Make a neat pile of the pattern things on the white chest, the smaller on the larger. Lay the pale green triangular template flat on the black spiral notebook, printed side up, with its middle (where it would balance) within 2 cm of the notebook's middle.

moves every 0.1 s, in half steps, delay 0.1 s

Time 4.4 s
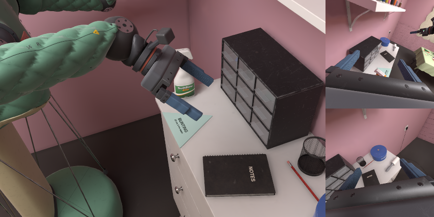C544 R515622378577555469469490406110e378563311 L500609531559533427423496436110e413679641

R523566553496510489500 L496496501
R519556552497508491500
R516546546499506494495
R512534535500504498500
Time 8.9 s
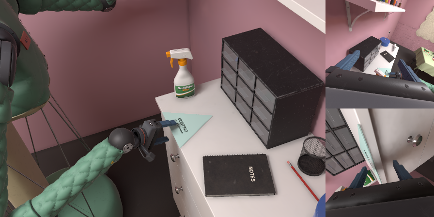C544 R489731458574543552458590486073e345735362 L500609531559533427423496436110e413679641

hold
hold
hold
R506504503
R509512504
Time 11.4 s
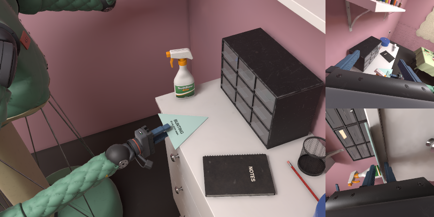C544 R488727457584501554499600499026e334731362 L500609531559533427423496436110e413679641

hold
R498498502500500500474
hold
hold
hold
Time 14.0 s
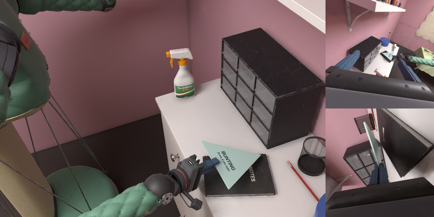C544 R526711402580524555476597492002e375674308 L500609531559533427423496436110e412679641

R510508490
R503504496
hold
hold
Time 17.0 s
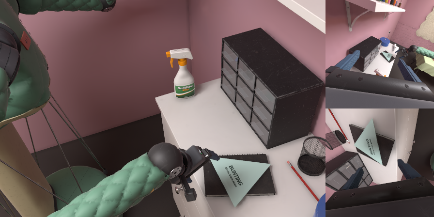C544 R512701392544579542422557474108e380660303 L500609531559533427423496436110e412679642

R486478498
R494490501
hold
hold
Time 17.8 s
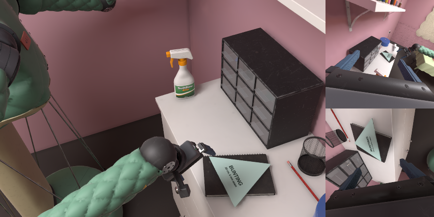C544 R509696391543580542422556473110e377662303 L500609531559533427423496436110e412679642

hold
hold
hold
hold
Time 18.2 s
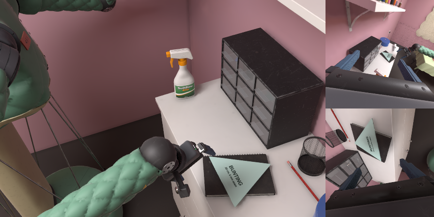C544 R509696391543580542422556473110e377662303 L500609531559533427423496436110e412679642

done
